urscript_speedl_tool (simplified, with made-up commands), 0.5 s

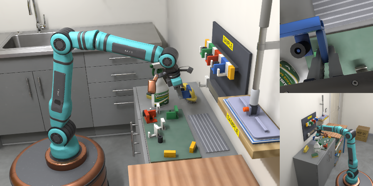R 170 787 1465, 26 97 3, 12 0 -99, 9. Base. Camera 1730, -2 46 89, 100 5 0

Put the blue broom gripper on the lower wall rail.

speedl(in_tool([0.152, -0.089, -0.034, 0.00, 0.00, 0.06]), a=5)
rq_move(255)
set_base([0.000, 0.000, 0.000])
